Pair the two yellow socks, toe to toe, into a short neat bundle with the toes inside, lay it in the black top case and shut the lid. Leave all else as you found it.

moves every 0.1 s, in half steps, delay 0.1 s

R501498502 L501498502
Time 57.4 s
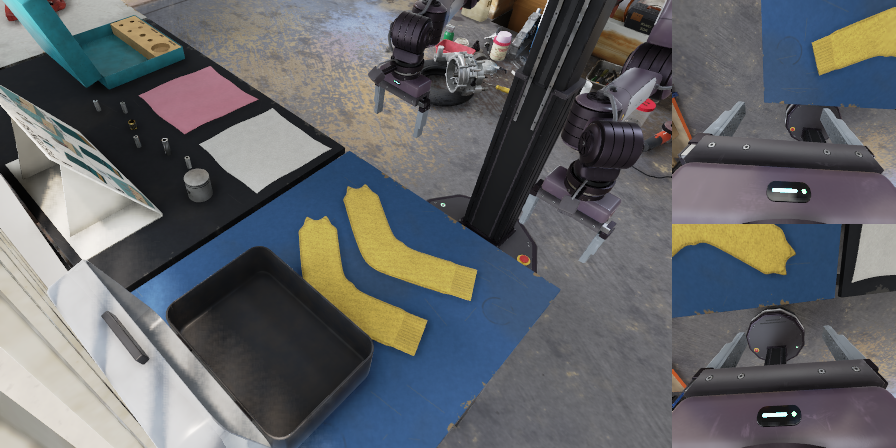C549 R539666470500600500431500573110e581619549 L601662381500600500431500573110e654616449

B502501498
B509504492
B518508485
B526512478
R496502495 B534516472
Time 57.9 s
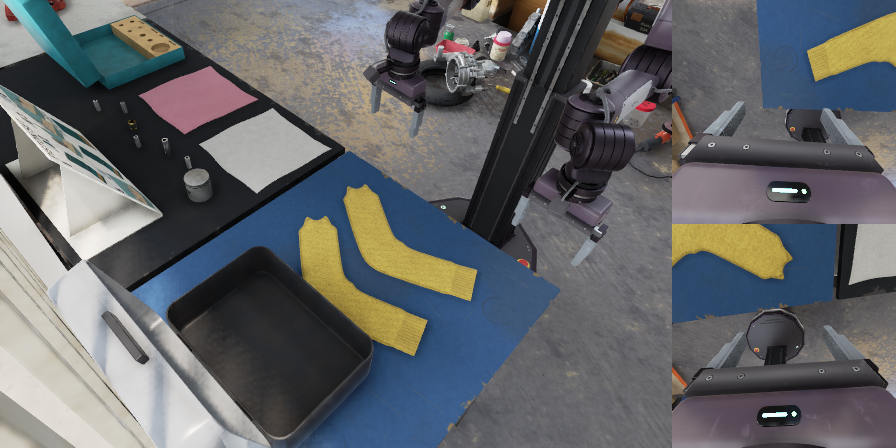C549 R535665468500600500434500575110e580619546 L595661378500600500434500575110e650616445

B540518466
B545519462
B548520460
B549521459
B549521458
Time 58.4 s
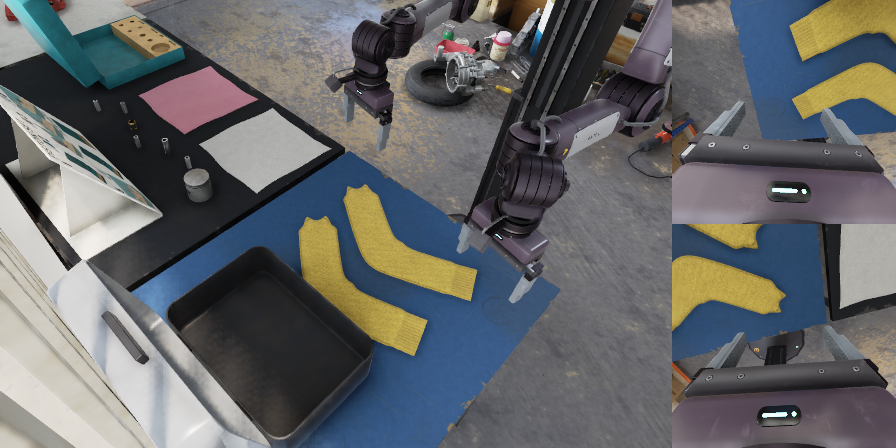C549 R517666458500600500445500584110e573619531 L563662360500600500445500583110e629616421

B547521459
B544520462
B539517467
B533514472
B526512478
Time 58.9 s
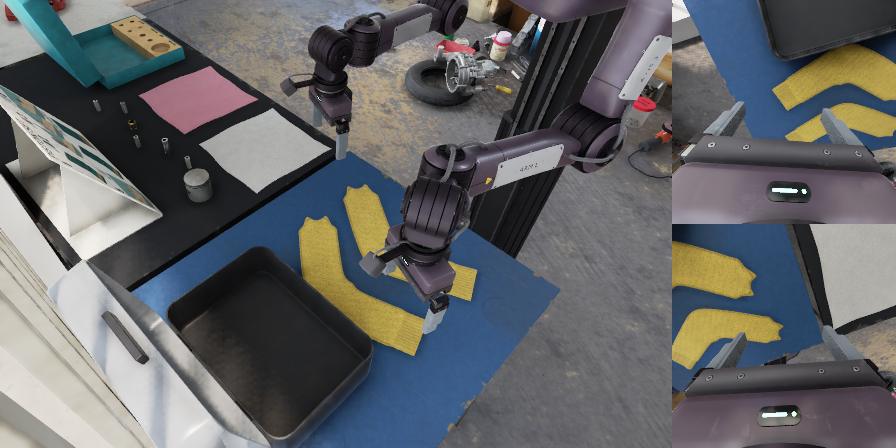C549 R497666451500600500458500591110e564619516 L529662348500600500457500590110e603616398

B518509485
B509504492
hold
R504498505
hold
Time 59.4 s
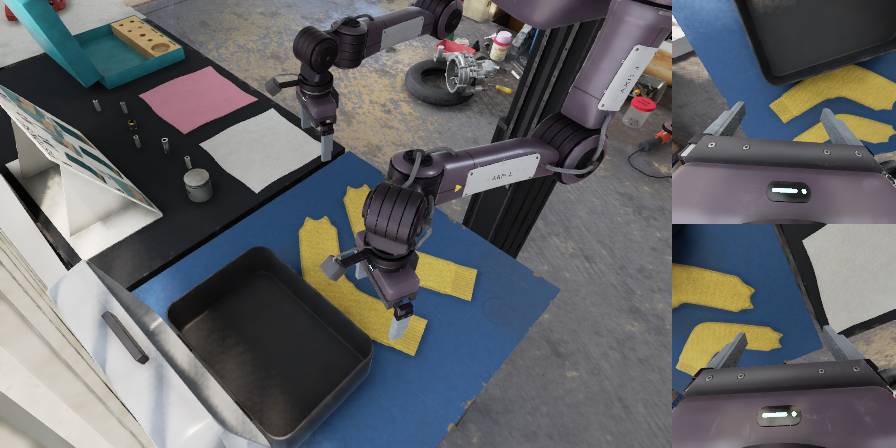C549 R492666451500600500461500592110e560619511 L519662346500600500461500592110e593616391

L499500502
hold
hold
hold
hold
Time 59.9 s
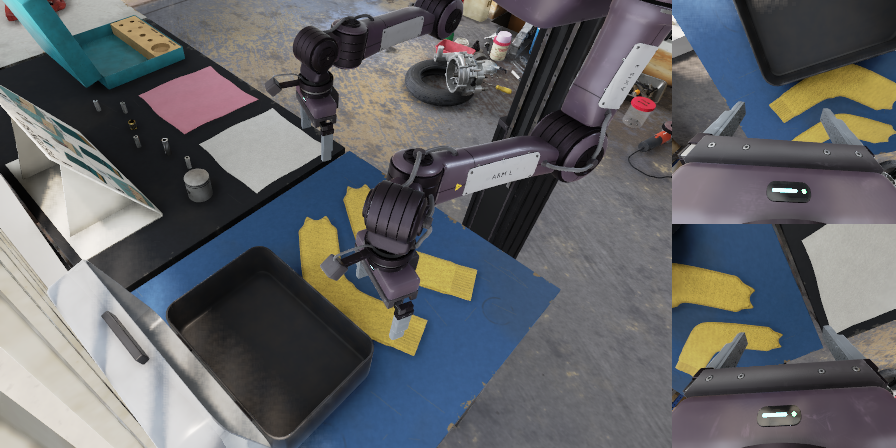C549 R492666451500600500461500592110e560619510 L519662346500600500461500592110e593616392

hold
R505504489499504504493 L515512513495490511490
R508512471497508508481 L526526523489480519480
R510514461496512509500 L535528527489474519500
R515516454496514512471 L536524525490472515470
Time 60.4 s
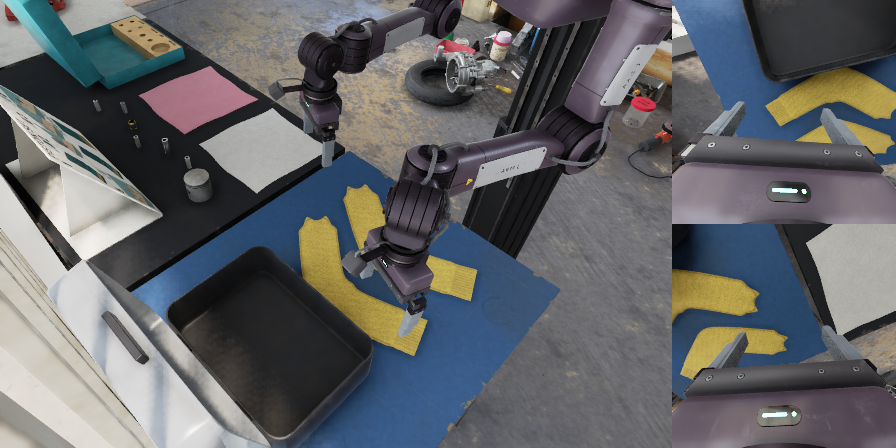C549 R493668445495600499467500594093e559619511 L524666350490599494450500586103e600619403

R516520450497514515500 L534524524491468509500
R513522446497516515487 L531520522494466505482
R515522444495516514500 L530518521494466505500
R513520446495514514490 L533518523495466504490
R513516453495514514500 L534518524495466504500
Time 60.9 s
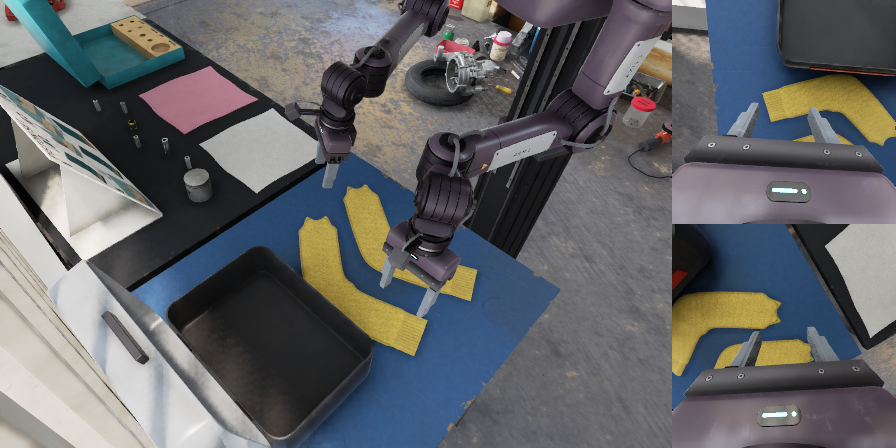C549 R497674430481598498481499598056e551618510 L533672356487598484425501566061e608619415

R512514462495512511500 L534516521495468504500
R508508479 L521510515498480503500e512498518
Le520500489
R502498501500500500500 Le526502474
R502498501500500500496 L503500500500498500491e526500477
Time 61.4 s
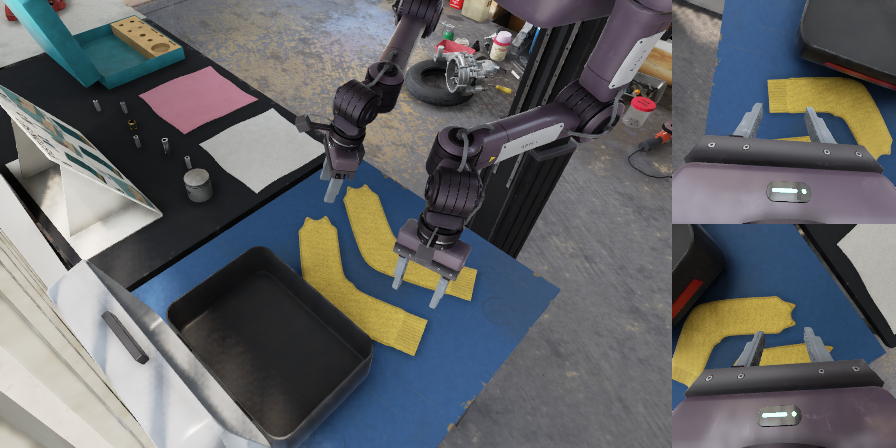C549 R498676424476597497486500599056e548618507 L537675358488597479415500553061e612618420

R505502493499502502500 L513506509499488502500e526498491
R505504486499504504500 L525512517496478502500e523496509
R504502491499504504500 L519508515496482502500
L507502507
R502500501
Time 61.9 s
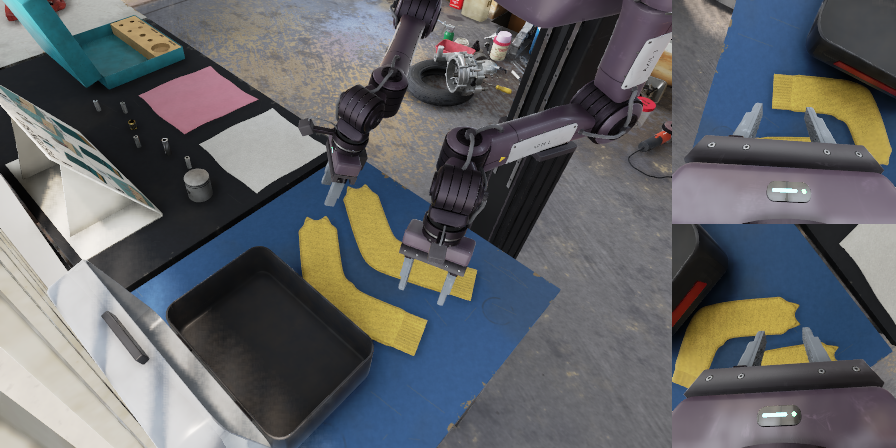C549 R499677422474597497489500599052e547617506 L541677360489596476409500542061e619618419

R502500501
hold
hold
hold
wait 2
R502498504 L502496504
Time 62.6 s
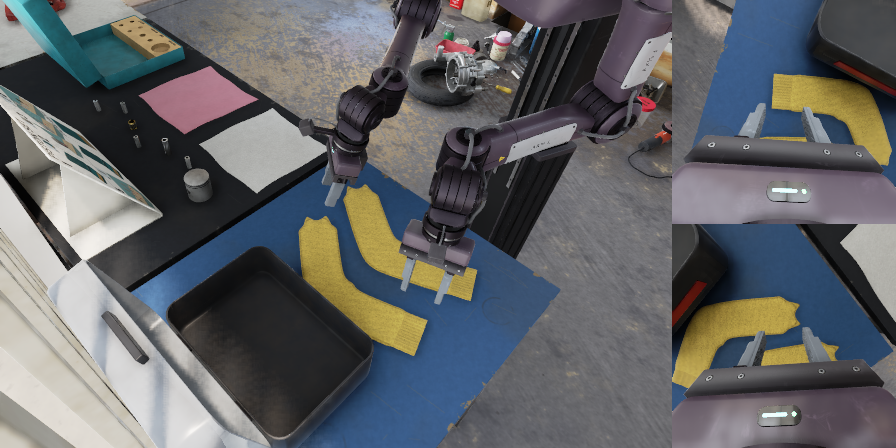C549 R499677422474597497489500599052e547617506 L541677360489597476410500543052e619618419

hold
hold
hold
R500502503 L502504501
R500514503e501516498 L502516501e497516500
R502532501e501534498 L500530503e497534498
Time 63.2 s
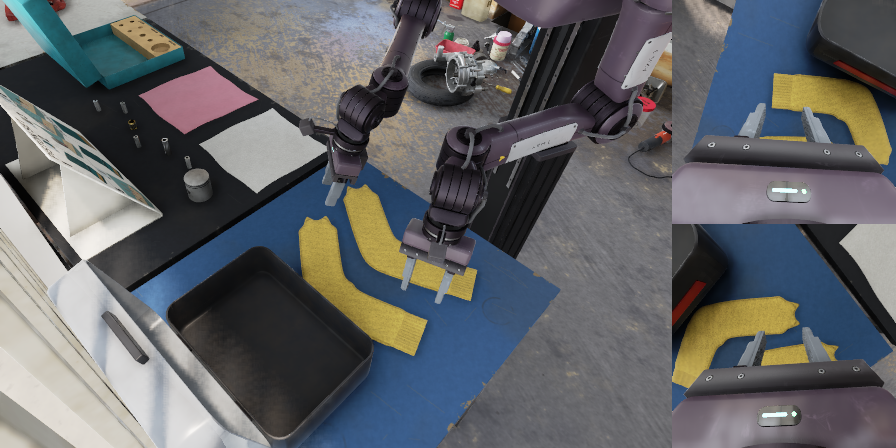C549 R499677422474597497489500599052e547617506 L541677360489597476410500543052e619618419

R502544501e501542498 L500542503e497542500
R502546501e502540497 L500546500e494540505
R502542501e501540498 L502544501e495540504
R502532501e498540499 L503534502e501542496
R500518503e497532500 L503518502e505534486
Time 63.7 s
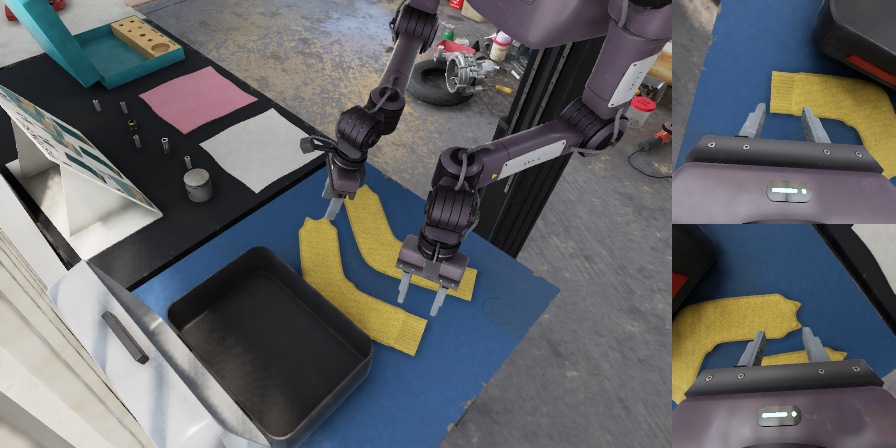C549 R499689422474597497489500599052e548627506 L541689360489597476410500543052e618628420

L502504501e502516490
Le498502496
hold
hold
hold
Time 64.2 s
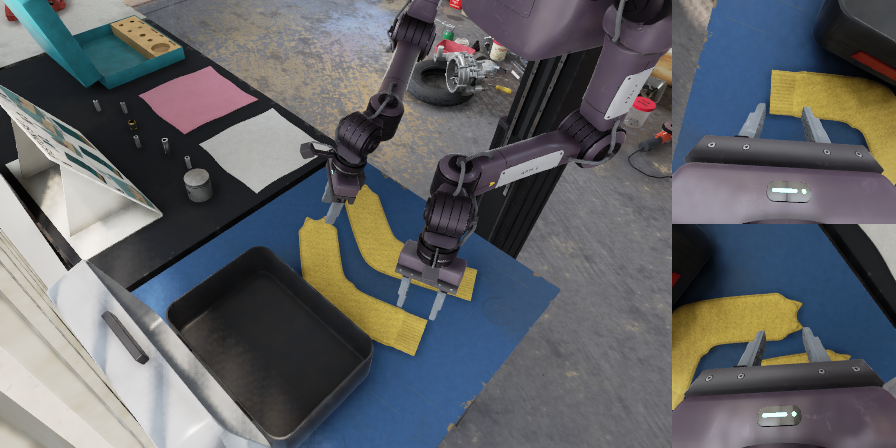C549 R499691422474597497489500599052e547632507 L541691361489597476410500543052e619632418

R487520498 L495520487
R473542496 L489540473502500501500
R472546498 L489546473
R480540498 L492540480
R490534500 L499536492e484502501
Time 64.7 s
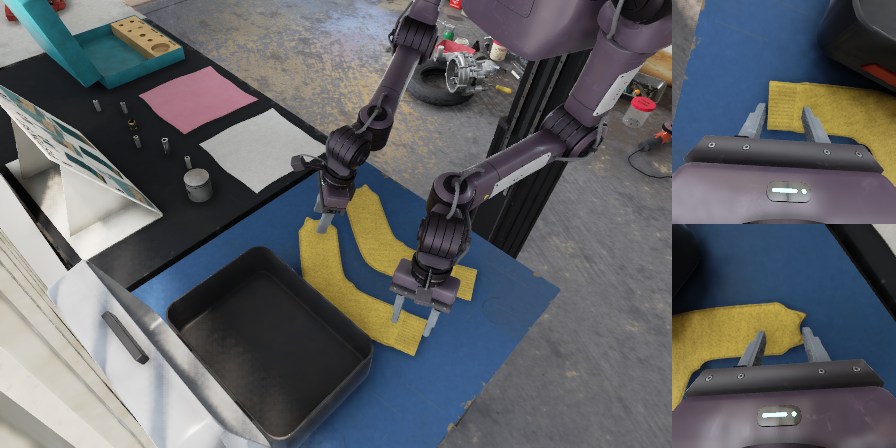C549 R494700422474597498489500599052e548631503 L539700355489597477410500543052e612632422

R499528502499498502460 L500530500499500502460e499502494
R502516497499498502460 L498516503500500500460
R502506490500500500490 L491504506500500500490
R503506485501500498490 L484506509500500500490
R503506482501500498490 L483506510500500500490
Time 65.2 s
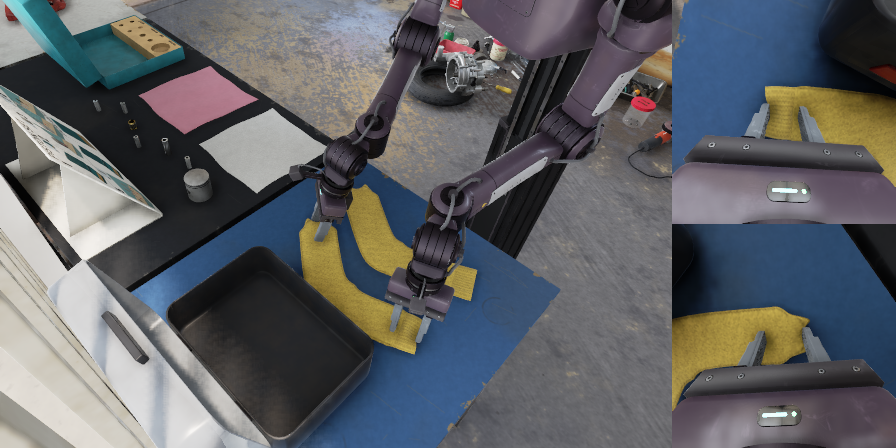C549 R493704420474596496488501599051e548631499 L537704355489597477409500542042e610632421

R503506485501500498490 L483506510502500501490
R504506488502500501490 L486506510502500501490
R502506494502500501490 L491506509500500500490
R503506500500500500490 L497506505500500500490
R502506504501500498490 L499506504503500500490
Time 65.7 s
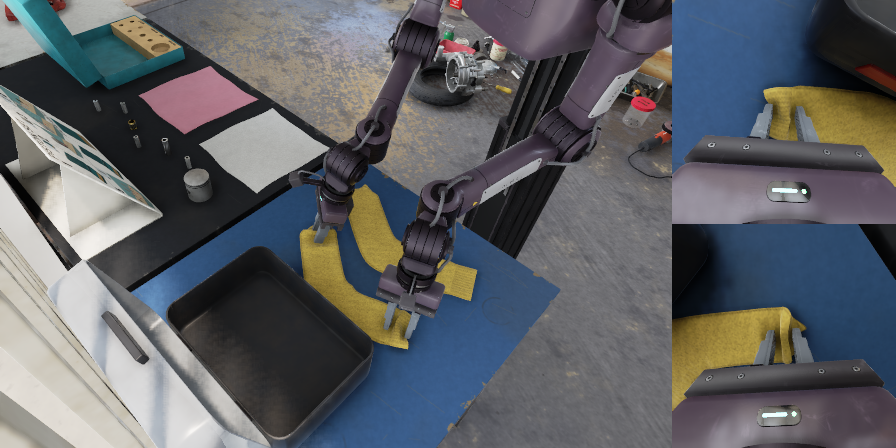C549 R493704415474596496488501599022e547630495 L533704357489596476409500542025e609633420

R501506506503500500490 L502506504503500500490
R501506506503502500493 L502506504500502500490
R500506507502502501494 L502506504500500500490
L502506504500500500494
R500506507501500498500 L502506504500500500494
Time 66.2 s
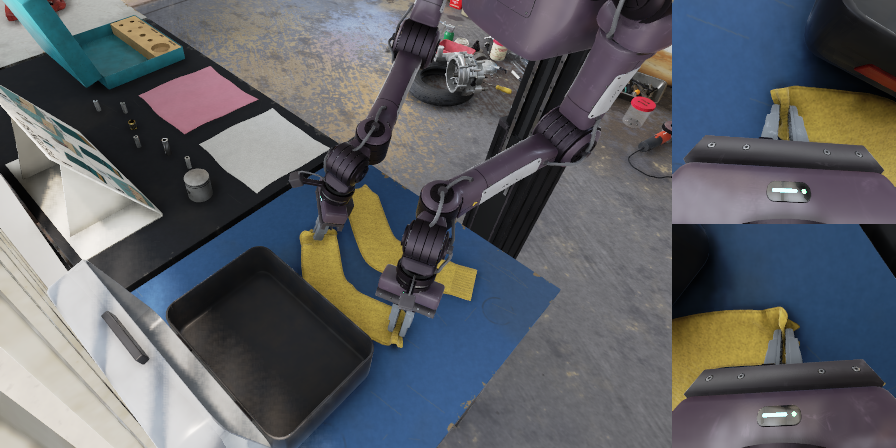C549 R493704415474596496488501599004e547630495 L533704357489596476409500542006e608633420

hold
hold
R506484509 L507480507
R508460513 L511454512
R511436512 L514428515
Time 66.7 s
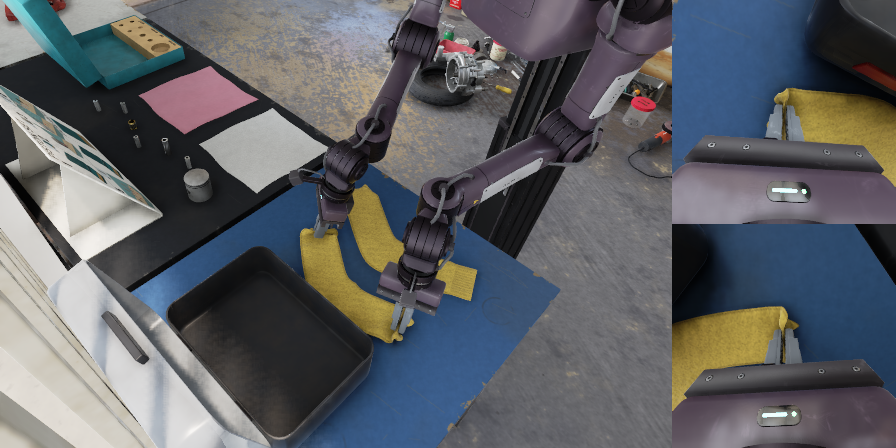C549 R494702416475597497488500599004e547630496 L534701357489597476409500542005e610633420

R516424516 L521416522
R525428527 L535426537500498500500
R537440538500496500500 L548446550
R548464550500492500500 L559472563503494500500
R555488558500490500500 L564494569503492500500
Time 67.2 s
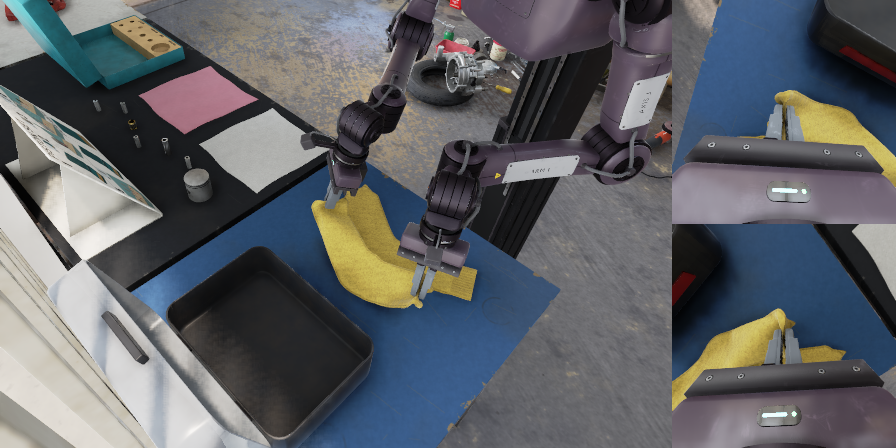C549 R501684423474597496486501599004e546632507 L543683366489596476409499541005e625632407

R555504558502490501500 L562506568500492500500
R549510552502492501500 L557508562498494499500
R539510542500494500500 L546508549501496498500
R527506528 L531508532501496498500
R514504515501498498500 L517504517500498500500
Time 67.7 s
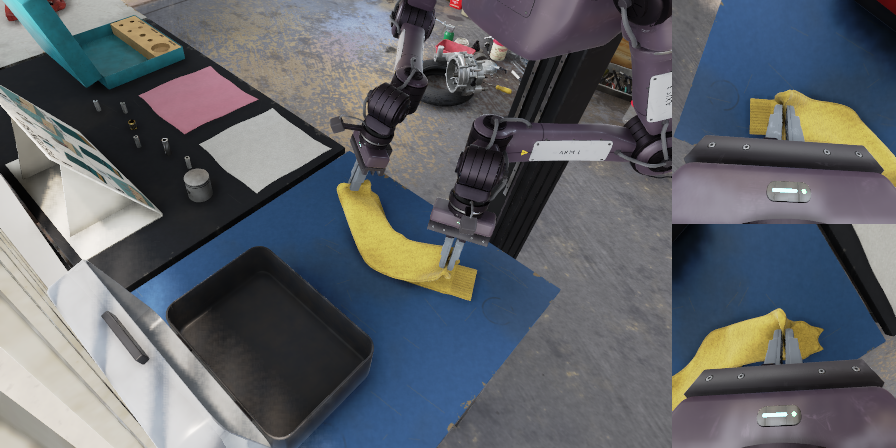C549 R514685436474596494479500598004e549631525 L558685382491597476406499535005e641626407

hold
hold
hold
R502498501
hold
hold
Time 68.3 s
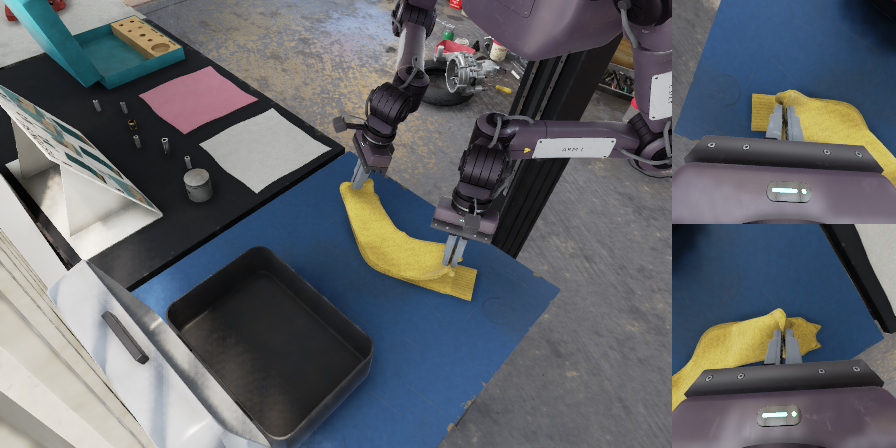C549 R515685437475597494478500598004e550631527 L559685383491597476406500535005e643625409

hold
R514522512497500500500 L512524511500500503500
R525546520494498498500 L525548520501502506500
R531554526493498500500 L533554526503502507500
R527554524493498500500 L530552523503502507500
R517548514 L519548515
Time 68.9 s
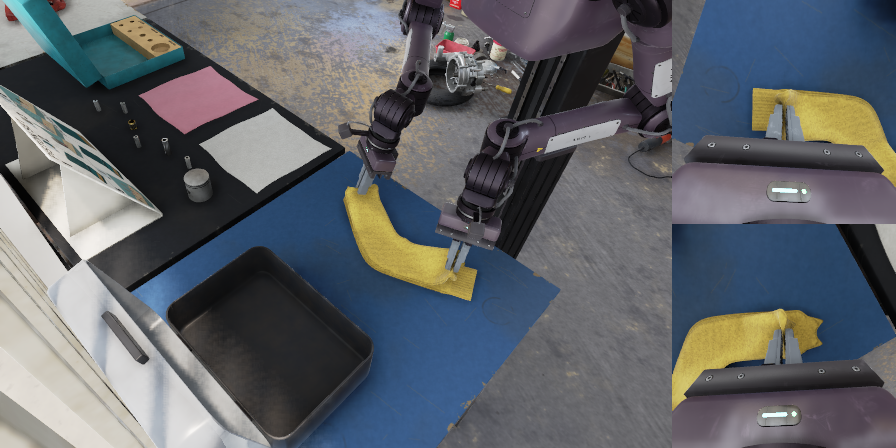C549 R519693441475597491477503597004e556631531 L563693386488597478407497536005e648619429

R507538505498500499540 L508538506500500503540
R500522507500500500540 L509522497499500502540
R497508518500500500540 L518508495500500500540
R497500522500500500540 L522500496500500500540
R498498523500500500540 L523498494500500500540
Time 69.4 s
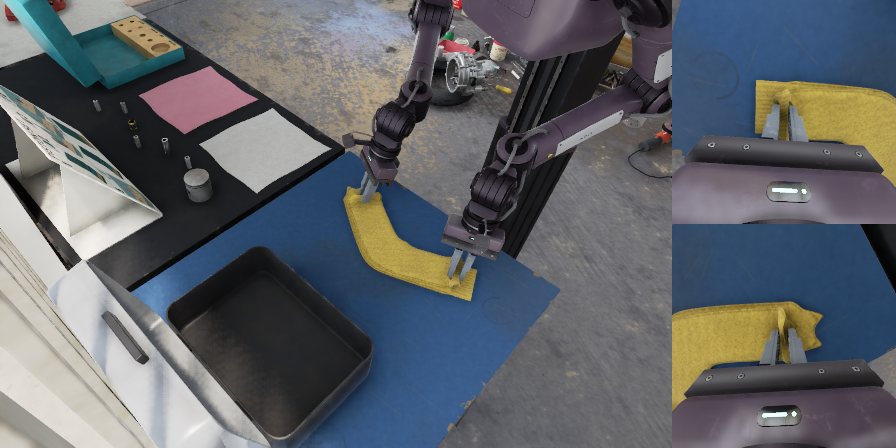C549 R520702445476597489477505597027e563631534 L568702387486597478407495536026e649614437

R497500522 L519502494500500500527
R497504518 L516506494
R498510510 L511510498
R500514503500500500460 L503514500500500500460
R503510492499500502460 L493510503500500500460
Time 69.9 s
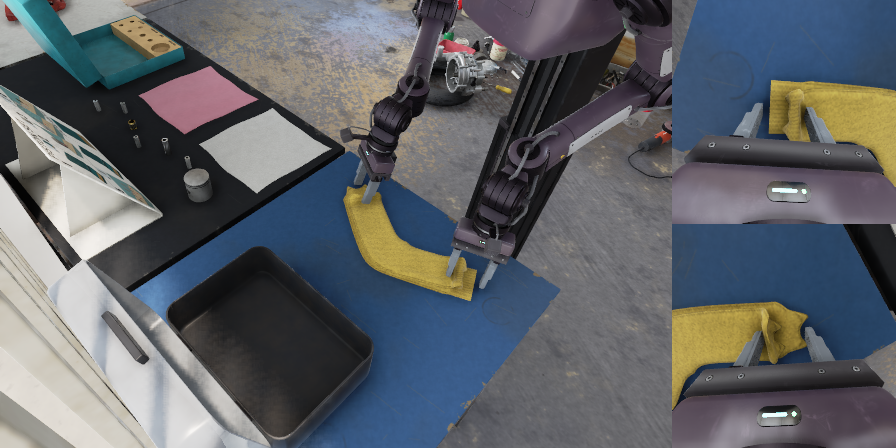C549 R520704449476597489477505597059e565630536 L572704386486597478407495536060e650613438

R506504485500500500460 L487502505500500500460
R505504479 L483502507
R505504479500500500460 L481502506500500500500
R505504482502500501460 L481502506
R505506486 L483502507
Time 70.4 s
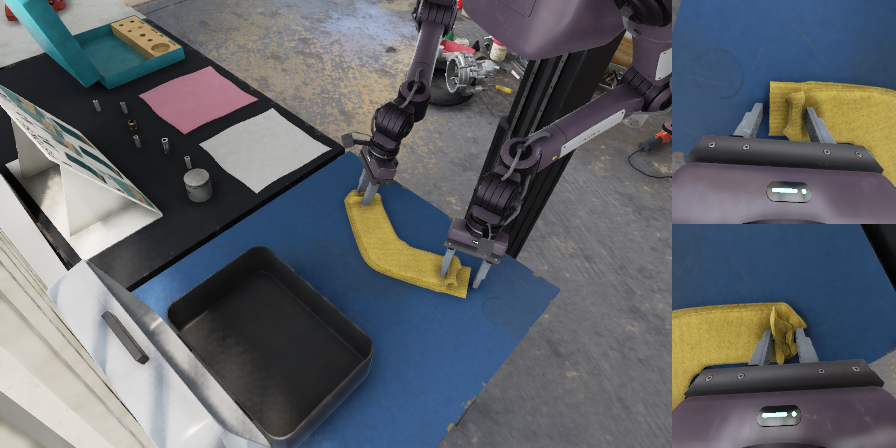C549 R521704444476596488477506597020e563631532 L568704387486597478407495536058e648616437

R502506494 L489502505500500500460
L499504502500500500463
hold
hold
hold
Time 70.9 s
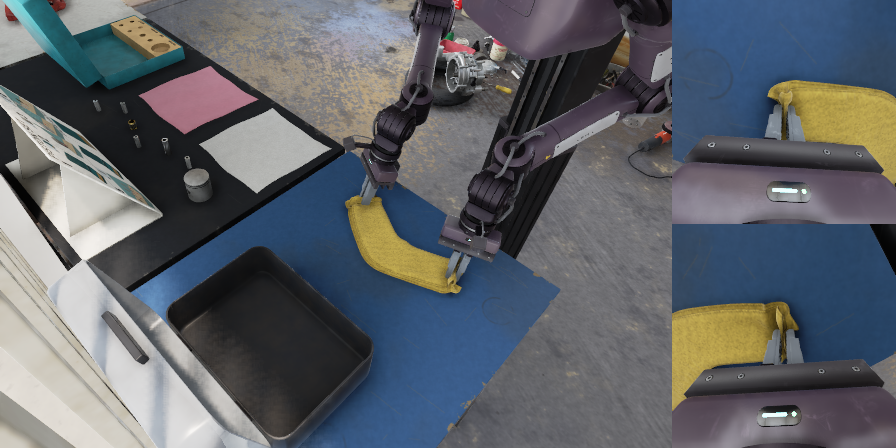C549 R521704443476596489477506597007e562631531 L566704388485596478407493536006e647616436

hold
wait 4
R505484489 L503504500504502505500e505492506
R508460474502496501500 L503504500506502512500e515484510
R512444452503490500500 L503502500509504516500e516482509
R517438437504486501500 L503500500510504517500
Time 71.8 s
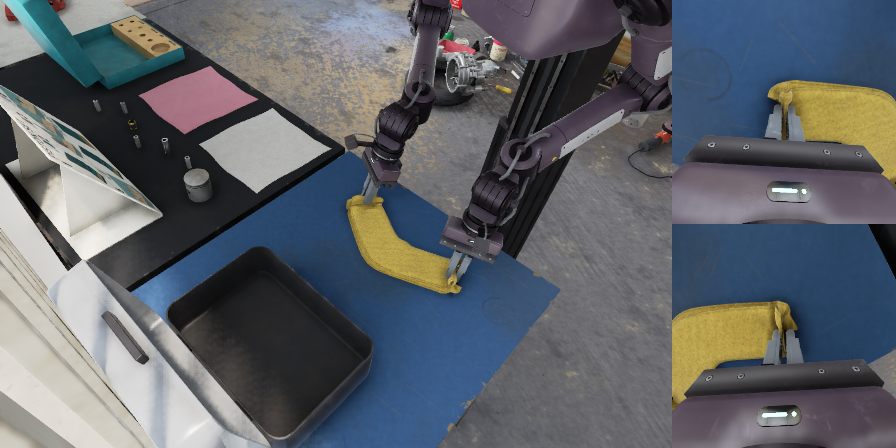C549 R522698439476596489475505597006e557632528 L566704388479596481408487537006e649614438

R522438430506484502500 L503500500510504517500e509488509
R523448428504482501500 L502498501510504517500e516492491
R529470430501480498500 L502498501510506517500
R534494434500478497500 L503498502510506517500
R536518442496480495500 L503496502509504519500
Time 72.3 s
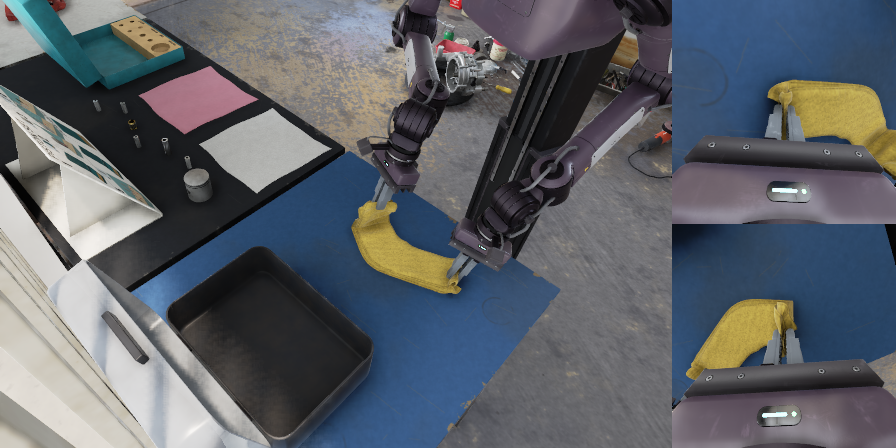C549 R527686421477597489461501592006e549632516 L566704388465593490413471539006e651612438

R535534454495482494500 L500496503509504516500
R535544461493482493500
R532546461493484493523 L500498503500502503500
R528544466495486494500
R524534473496488495500
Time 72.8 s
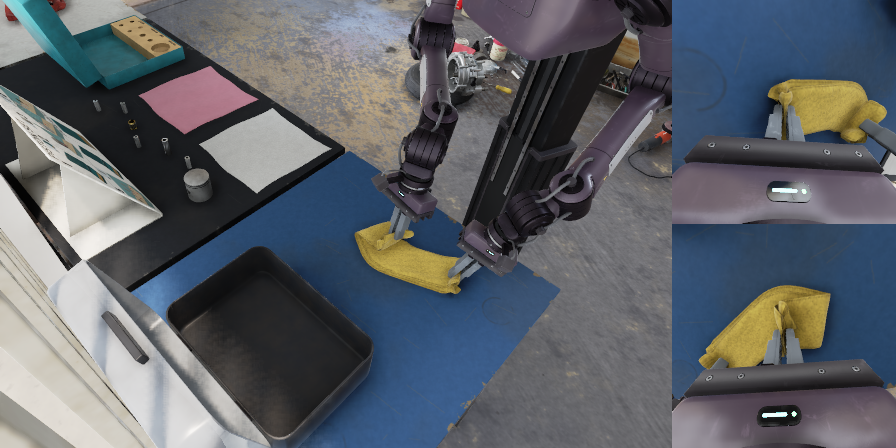C549 R536695407486597482446508584006e559633505 L566703388456590497417460540006e651612438

R514518488498492496500
R500502503
R492496514
R488494521
R481492531
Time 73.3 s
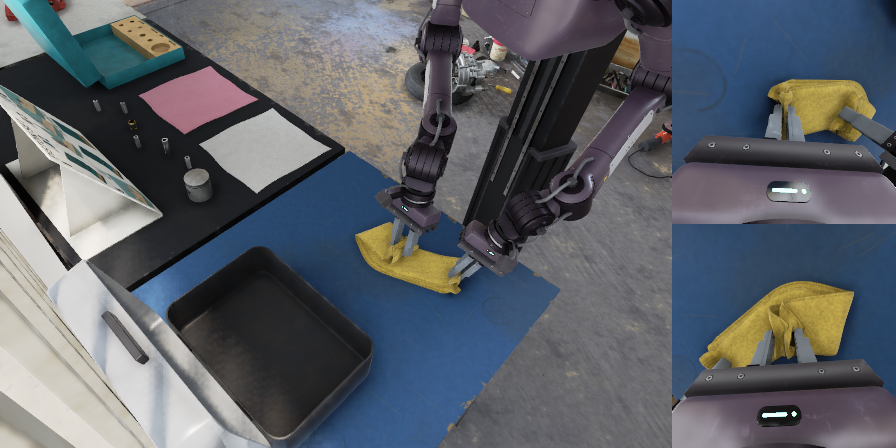C549 R539700404490597480441510580029e562633503 L566703388455589497417460540006e652612438

R475488539 L499494502
R466474552 L488474506498502499500
R458462563499502502506 L475450512496504495500
R447462575499504504500 L456438521491510489500
R443470582503504507510 L440436526486516485500
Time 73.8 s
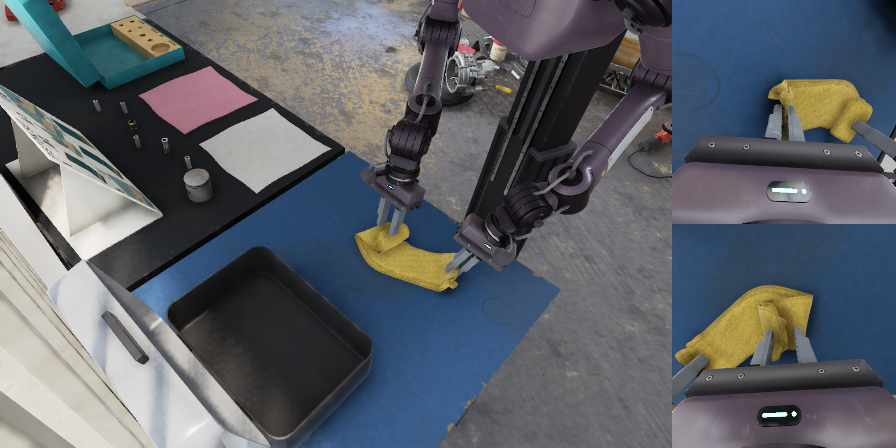C549 R530694416489597479441511580029e563633513 L563698389457590496417462542006e652611439

R442474579503504507500 L436440526484518481500e511528425
R445476576501504506511 L439444528485518482500e509544362
R446476574503506507500 L443458533487518484500e480552323
R443474578503506507505 L446476538490520483500e438550323
R439474584501506508500 L453502540494524488500e435538408
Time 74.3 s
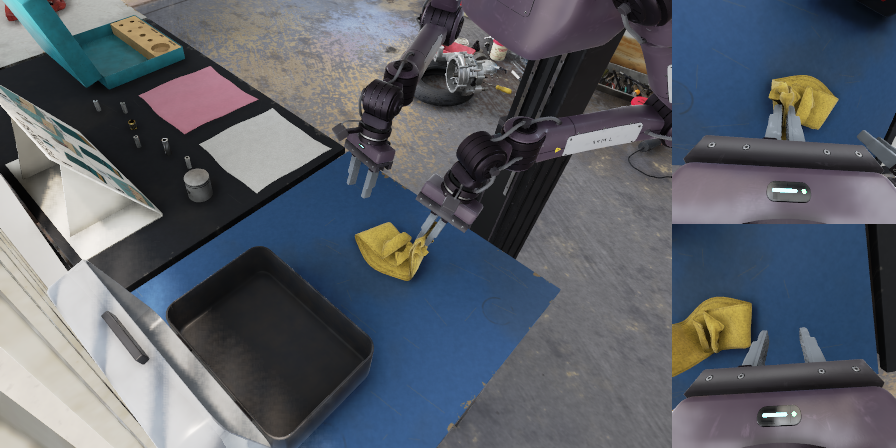C549 R513686440482597482445505583049e569632529 L545682398472595489422484561006e646622402

R438476586501506508504 L455526544502528497500e455526520
R440474585500506507500 L459540555507528500500e469520569
R445474581501506506500 L469548551506526502540e473514567
R457480565501504506500 L473548542506524502540e473510552
R469486544502502504500 L476544534506522502540e474510540
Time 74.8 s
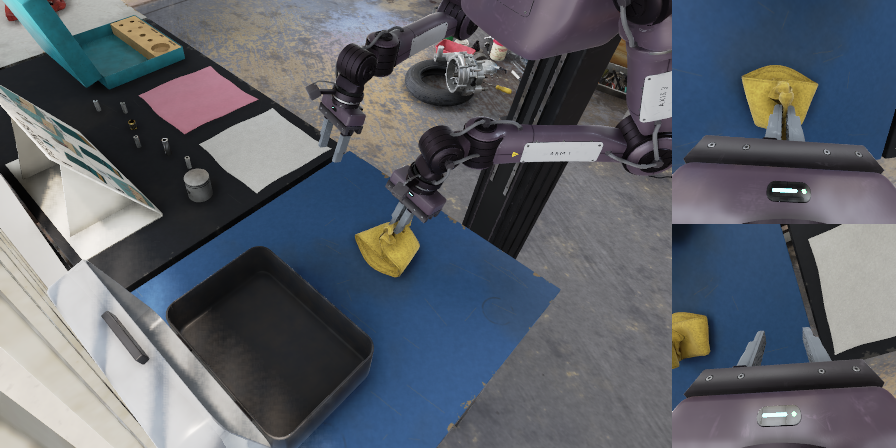C549 R497679463475595483449502586053e581630529 L533691411474596498439485578006e636628412

R481492523 L482528522504514501540e481506523
R494496508502502501503 L491510513502504501540e491504506
R502498501 L492498514502500501527e493504495
L490494522e488506489
L481494531e476508486
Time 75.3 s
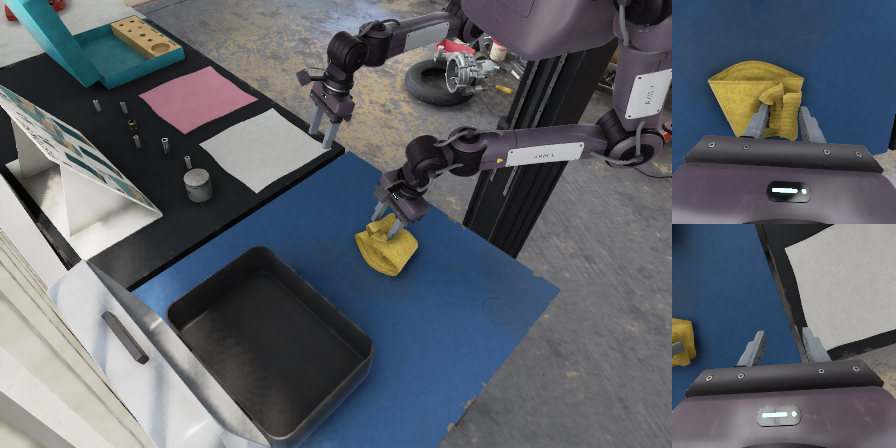C549 R493678468474595484450500586053e582630528 L529696416473596503446482582046e633629414

L474498538e469510485
L468498546e459512486
L463498552e454512490
L461500556e447512495
L463498557499500502528e446510501
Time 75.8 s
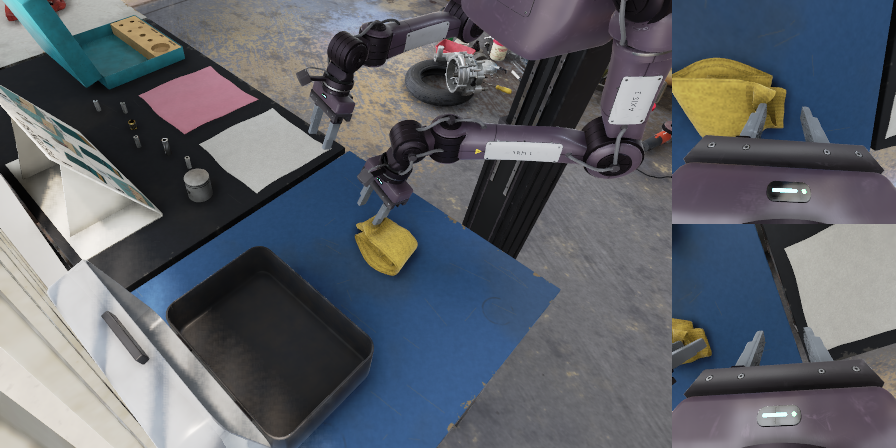C549 R493678467474595485450500586056e582630528 L520696429474596503446483582049e621632410

L481474531494498498500e456506476
L508442496488498496529
L539440461486498495500
L562458439489496495513
L573470431490496493500
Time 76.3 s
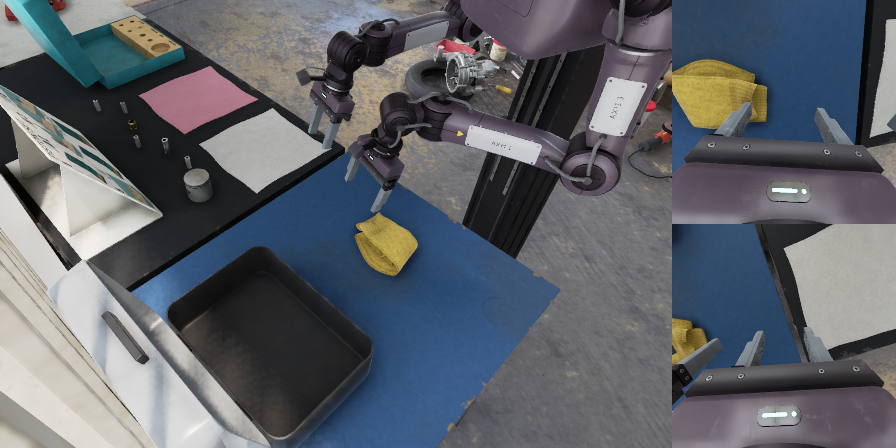C549 R493678468474595484450500586056e582630528 L521686429476597494444491583099e616631393

L571476433492498494507
L558482445492498497500
L543488459492498497500
L526492477
hold
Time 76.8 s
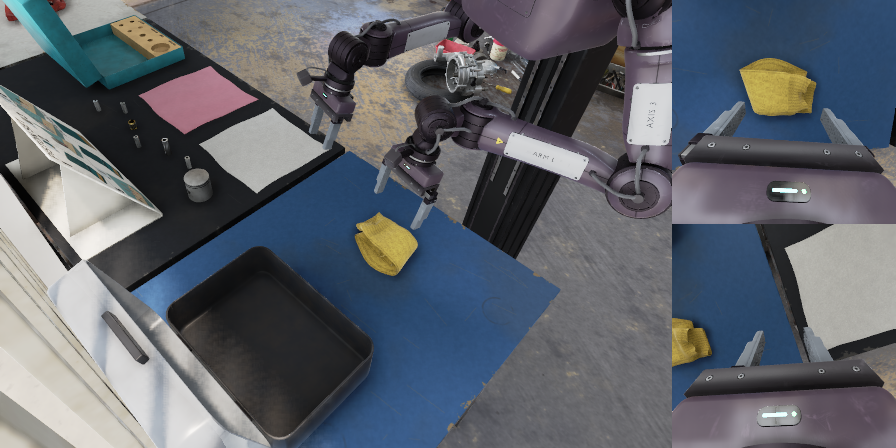C549 R493678467474595485450500586056e582630528 L537680414480597487442499582110e626626381

hold
L493522493502500497500
L488546486505500493500
L488558486506500492500
L488560486505500493500
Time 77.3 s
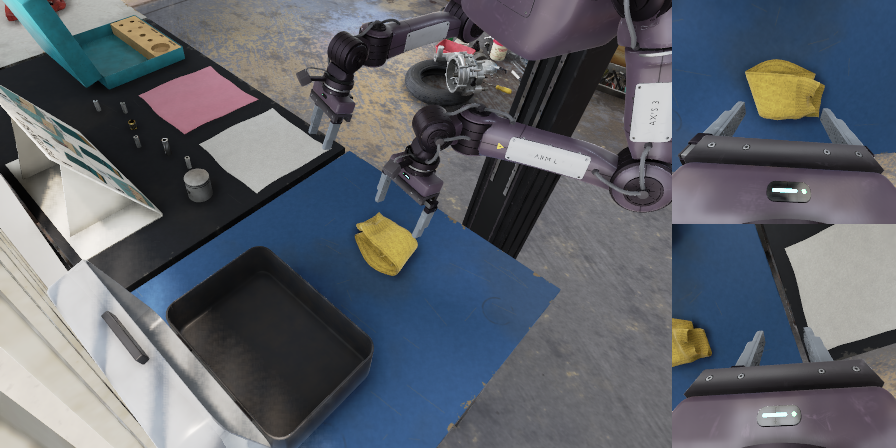C549 R493678467474595485450500586056e582630528 L535685412483598488442499582110e628628389

L494558491
L498550496
L501544498
L503538500500500500500
L502520501
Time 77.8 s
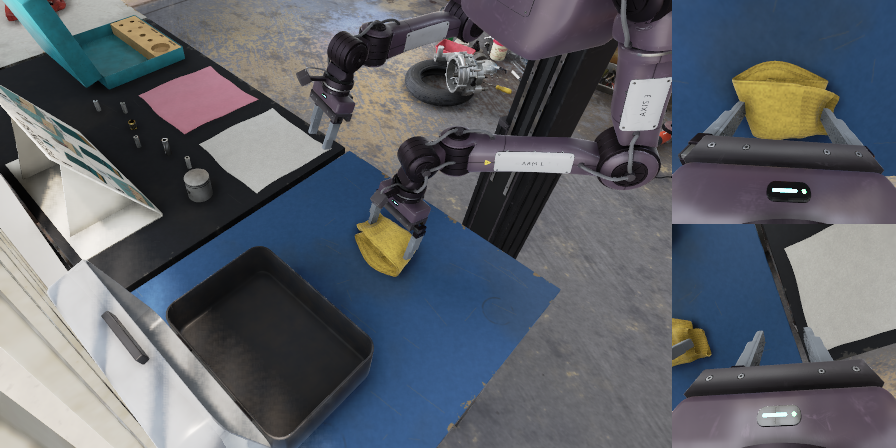C549 R493678468474595485450500586056e582630528 L533701410486599490442500582110e628630403

hold
hold
L500502500500500500490
L502502501500500500490
L503500500500500500490
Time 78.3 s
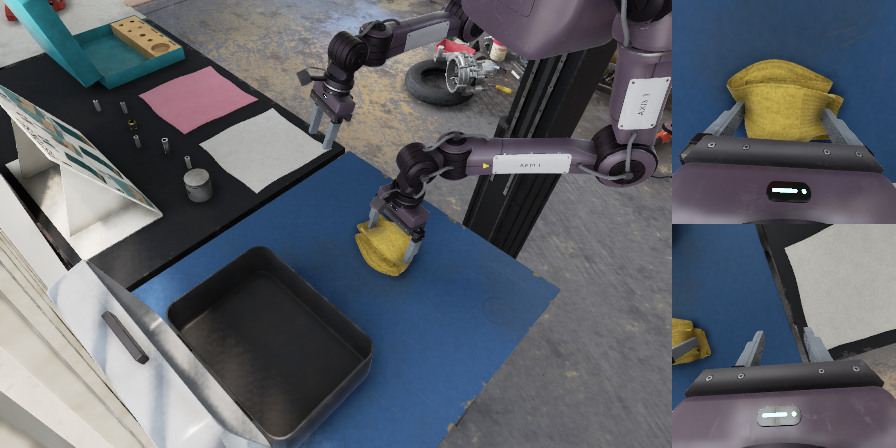C549 R493678468474595484450500586056e582630528 L533703410486599490442500582110e627631404

hold
L502500501502500501490
L502500501502500501490
L502500501502500501490
hold
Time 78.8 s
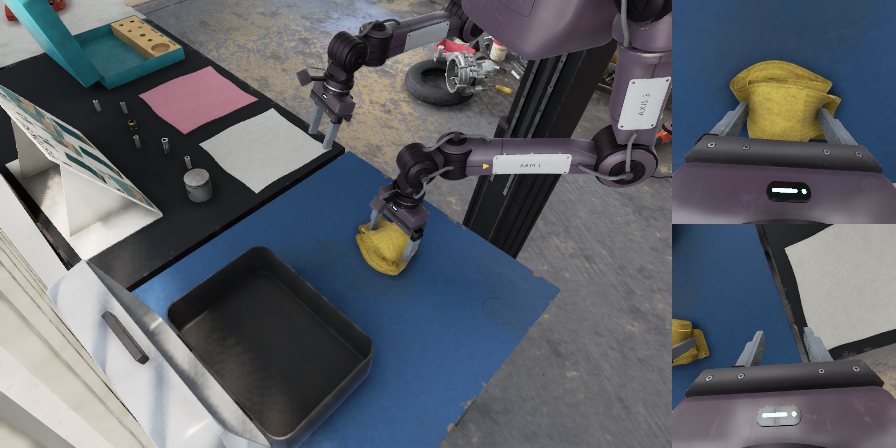C549 R493678467474595484450500586056e582630528 L533703410486599490442500581100e628631404

L502502501500500500490
L502500501500500500490
L502500501502500501490
L500502503502500501490
L500500503500500500490
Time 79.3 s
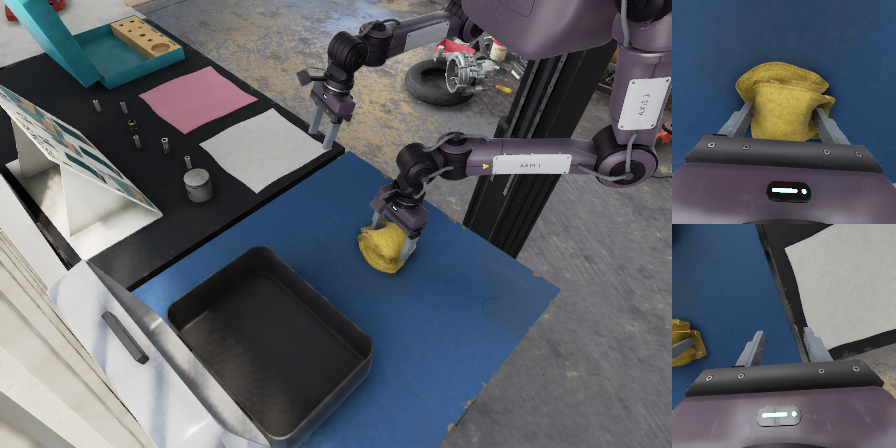C549 R493678467474595485450500586056e582630528 L533703409486599490442500581081e628631404

L502500501500500500490
L502500501502500501490
L502500501502500501490
L503500502500500500490
L503500502500500500490
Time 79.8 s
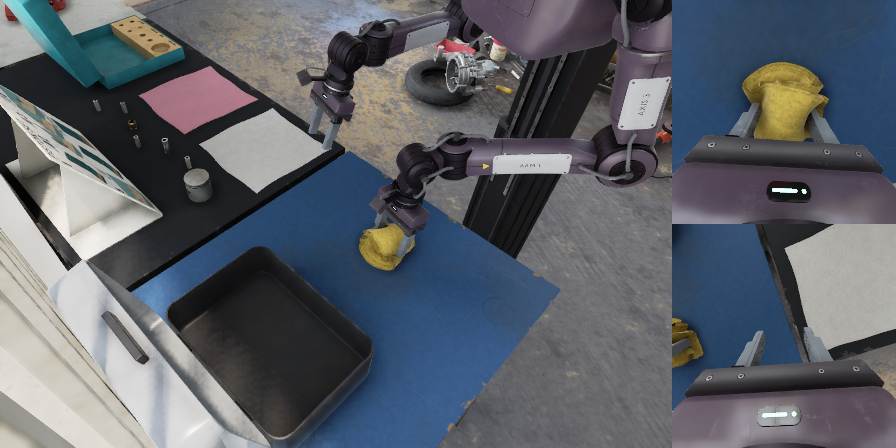C549 R493678467474595485450500586056e582630528 L533703410486599490442500581062e627631404

L502502501502500501490
L502500501502500501490
L502500501500500500490
L502502501500500500490
L502500501500500500490
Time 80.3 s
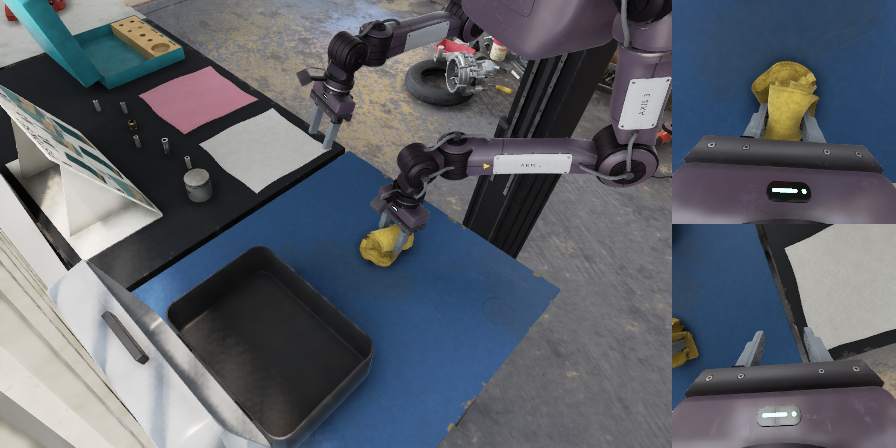C549 R493678468474595484450500586056e582630528 L533703410486598490442500581043e628631404

L502500501500500500490
L502502501502500501490
hold
hold
hold
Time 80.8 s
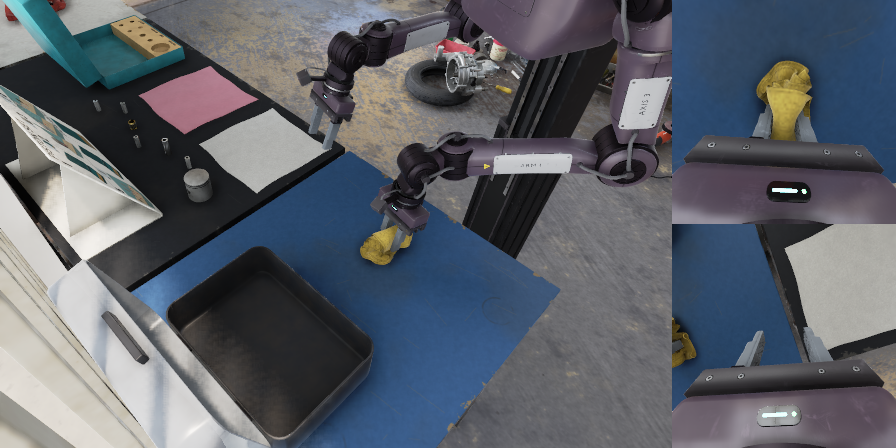C549 R493678467474595485450500586056e582630528 L533703409485598490442499581028e628631404

L502500501501500498495
hold
hold
L496482495500498503500
L488456486499494504500
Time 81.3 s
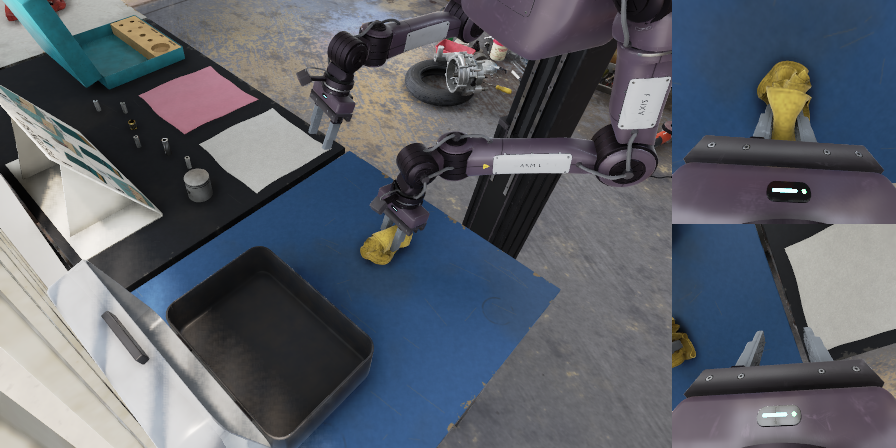C549 R493678467474595485450500586056e582630528 L533703409486599491442499581027e628631404

L481432475500490507500
L476414468501488508500
L470410462501486508500
L467412457500486510500
L461422448500488507500
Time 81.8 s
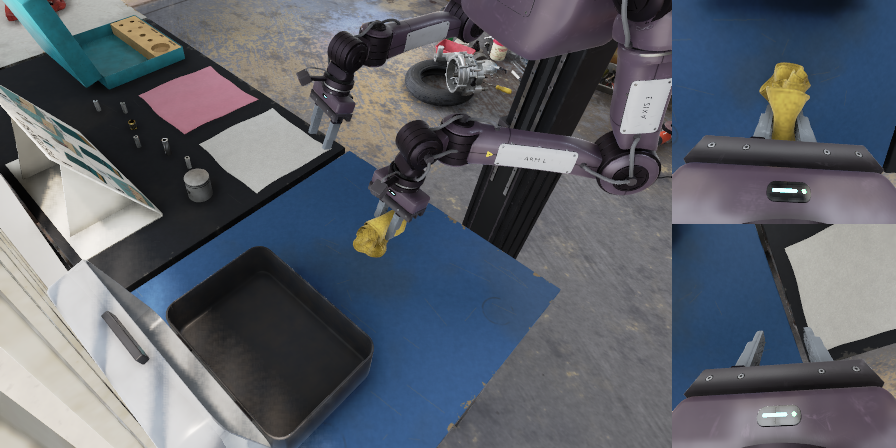C549 R493678467474595485450500586056e582630528 L526682401480597489434494575026e626631399

L452434440501488506500
L446452431500492503500
L443472424500498497500
L441486420499500494500
L441496420499500494500
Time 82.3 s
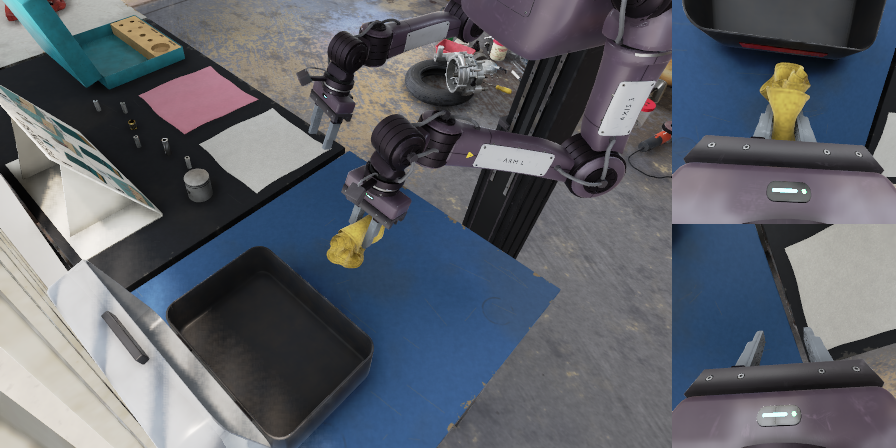C549 R493678467474595485450500586056e582630528 L511669382479597489429493570026e612633400

L441502420499500494500
L441502420
L440502419498500496500
L441502420499498494500
L443502421498498496500
